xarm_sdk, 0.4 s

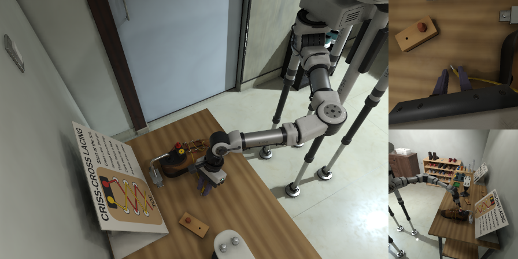R 824 272 824, 36 13 -92, 33 -95 -1, 24. Camera 981 686 1734, -20 -59 -78, -92 39 -6
arm.set_servo_cartesian([824.3, 272.2, 824.2, -179.3, -22.5, 18.7])
arm.set_gripper_position(183)

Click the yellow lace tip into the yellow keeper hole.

arm.set_servo_cartesian([813.6, 266.6, 825.3, -179.6, -37.8, 18.4])
